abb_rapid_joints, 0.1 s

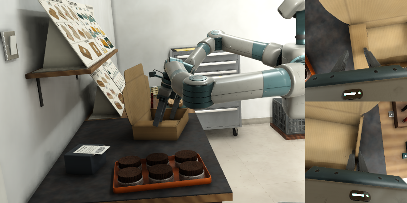R joints 109 33 -119 108 78 -63 81, 663 -167 24, 35 -2 -94, -4 -100 0, 9. L joints 89 32 -81 104 72 -91 69, 675 124 86, 34 -1 -94, -4 -100 0, 60. Torso joints 527. Base. Camera 332 1547 519, 24 -94 -23, -97 -23 -8
T_ROB_R: MoveAbsJ [109.0,32.5,-119.0,108.4,78.1,-63.3,81.3], vmax, fine, tool0;
T_ROB_R: g_MoveTo 8.8;
T_ROB_L: MoveAbsJ [89.0,31.5,-81.0,104.1,72.3,-91.2,68.9], vmax, fine, tool0;
T_ROB_L: g_MoveTo 59.6;
Set_torso [527.2];
Set_base [0.0,0.0,0.0];

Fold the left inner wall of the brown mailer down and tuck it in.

T_ROB_R: MoveAbsJ [108.8,32.3,-119.0,108.0,78.5,-63.3,81.2], vmax, fine, tool0;
T_ROB_R: g_MoveTo 0.0;
T_ROB_L: MoveAbsJ [86.6,31.6,-82.0,104.3,70.0,-89.5,69.1], vmax, fine, tool0;
T_ROB_L: g_MoveTo 59.8;
